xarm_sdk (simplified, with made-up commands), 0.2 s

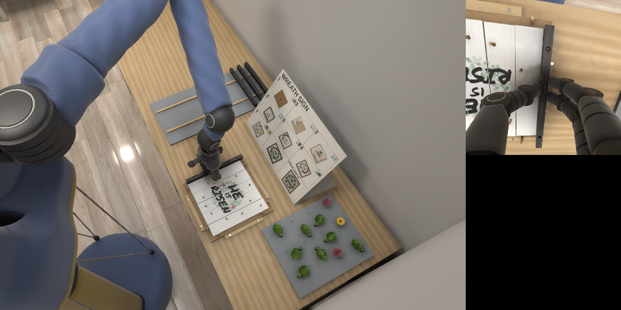R 259 -565 39, 9 6 -99, 92 39 10, 7, tips 0 -15 176, 15 15 178, -15 15 177. Base. Camera -343 -614 1187, 50 -3 -87, -10 -100 -2
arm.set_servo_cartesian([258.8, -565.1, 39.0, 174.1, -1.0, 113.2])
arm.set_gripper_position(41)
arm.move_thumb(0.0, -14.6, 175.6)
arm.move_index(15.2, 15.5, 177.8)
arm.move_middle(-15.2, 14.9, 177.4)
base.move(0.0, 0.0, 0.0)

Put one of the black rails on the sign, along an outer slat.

arm.set_servo_cartesian([260.8, -564.1, 38.0, 177.2, -0.7, 113.3])
arm.set_gripper_position(0)
arm.move_thumb(0.0, 12.8, 161.1)
arm.move_index(15.2, -9.5, 166.7)
arm.move_middle(-15.2, -10.2, 164.5)
base.move(-0.2, -0.2, -0.2)
